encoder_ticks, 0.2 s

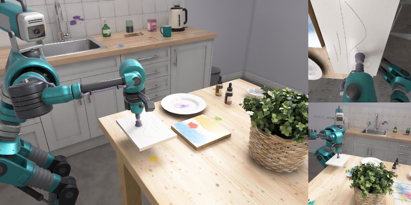R joints 63 106 -31 83 -79 92 59, 331 -536 66, 5 -5 -100, -96 -27 -4, 0. Torso joints 366. Camera 52 -1148 502, 43 78 -47, 87 -49 -2
2761,3258,1694,2995,1150,3091,2725,0,366

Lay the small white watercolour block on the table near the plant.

2657,3187,1850,2844,1071,3139,2631,0,366
